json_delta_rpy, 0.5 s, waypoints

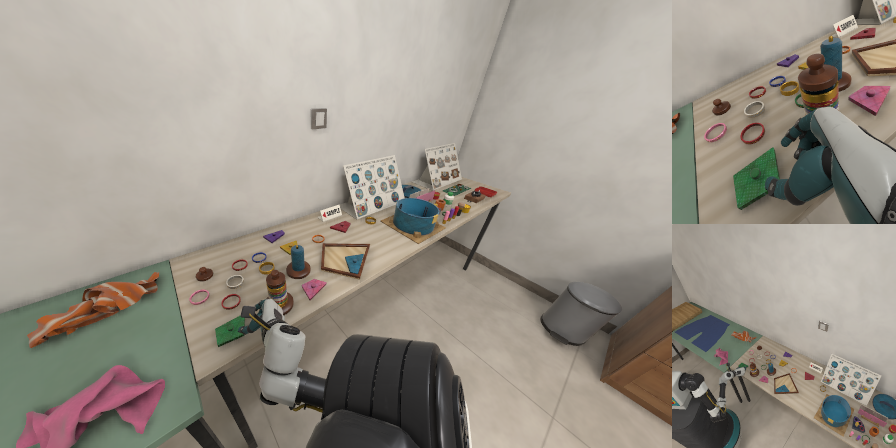R 399 -364 67, 77 14 -62, 18 -98 -1, 28, tips 15 17 125, 15 77 126, 7 44 74, -10 40 66, -22 39 59. Base. Head -68 31. Camera 49 -87 646, 29 -79 -54, -93 -38 5

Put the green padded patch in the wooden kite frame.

{"arm": {"position": {"x": 45.2, "y": 16.2, "z": -34.0}, "rotation": {"roll": -1.7, "pitch": 6.2, "yaw": 2.5}, "grip": 0.15, "thumb": {"thumb_x": 0.1, "thumb_y": 9.7, "thumb_z": 0.0}, "index": {"index_x": 0.1, "index_y": -11.1, "index_z": 0.1}, "middle": {"middle_x": -0.1, "middle_y": 0.0, "middle_z": -0.9}, "ring": {"ring_x": -0.1, "ring_y": 0.1, "ring_z": -0.5}, "little": {"little_x": 0.7, "little_y": 0.1, "little_z": -0.8}}, "base": {"forward": -0.1, "left": 0.6, "turn_left": 0.0}, "head": {"pan": 0.3, "tilt": 0.0}}
